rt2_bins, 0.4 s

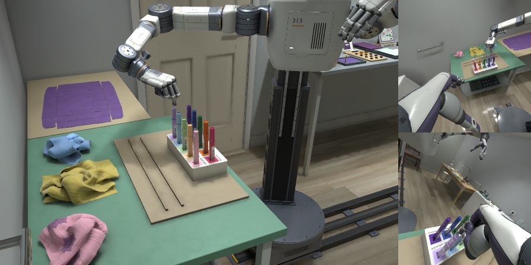R 366 -473 994, 1 34 -94, 29 90 33, 0, tips 21 44 80, 18 46 124, 6 43 74, -10 40 66, -22 39 59. L 401 80 1254, -31 -16 -94, -60 80 6, 96, tips 15 12 123, 21 -106 124, 4 -106 125, -13 -107 122, -28 -104 102. Base. Camera 1503 -284 1456, -89 -8 -45, -9 100 0

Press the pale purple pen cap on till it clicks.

0 125 126 114 128 128 128 255 128 128 128 128 129 129 128 128 128 128 128 128 128 128 128 128 128 128 128 128 128 0 128 128 128 128 128 128 128 128 128 128 128 128 128 128 128 128 128 128
